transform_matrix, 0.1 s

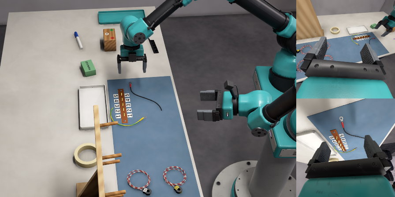R 726 -111 903, -2 23 -97, -100 -7 1, 94. L 483 255 1067, 96 -18 -21, -21 -97 -11, 94. Camera 724 1271 2131, -4 -70 -71, -100 1 4
right matrix: 0.071 -0.997 -0.024 0.726 -0.970 -0.075 0.233 -0.111 -0.234 0.006 -0.972 0.903; gripper: 0.094
left matrix: 0.184 -0.209 0.960 0.483 -0.151 -0.972 -0.182 0.255 0.971 -0.112 -0.211 1.067; gripper: 0.094

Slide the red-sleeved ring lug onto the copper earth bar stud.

right matrix: 0.070 -0.997 -0.024 0.726 -0.970 -0.074 0.233 -0.107 -0.234 0.007 -0.972 0.882; gripper: 0.054
